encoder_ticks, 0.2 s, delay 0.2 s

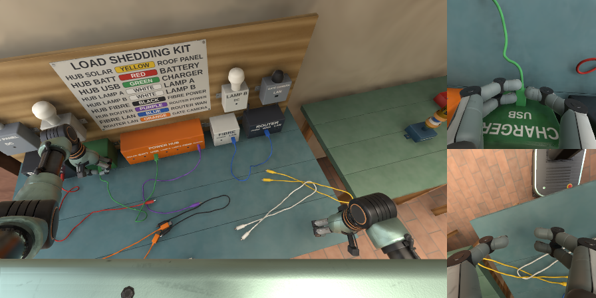R joints -30 31 119 27 -85 -76, 266 -338 78, 0 0 -100, 0 100 0, 37, tips 0 -27 130, 12 26 131, -12 26 131. L joints 25 27 47 29 -78 -96, 492 478 34, -2 -7 -100, -23 97 -6, 7, tips 0 13 128, 12 -8 130, -12 -14 130. Torso joints 910. Base. Head 0 58. Camera 122 0 816, 52 0 -85, 0 -100 0
1705,2402,3397,2352,1085,1184,37,0,-27,130,12,26,131,-12,26,131,2330,2358,2580,2374,1161,952,7,0,13,128,12,-8,130,-12,-14,130,910,0,0,2048,2049,2713

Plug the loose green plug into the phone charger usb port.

1704,2402,3397,2352,1085,1185,36,0,-27,130,12,26,131,-12,27,131,2267,2381,2704,2397,1106,995,30,0,24,130,12,-23,130,-12,-22,131,910,0,0,2048,2047,2712
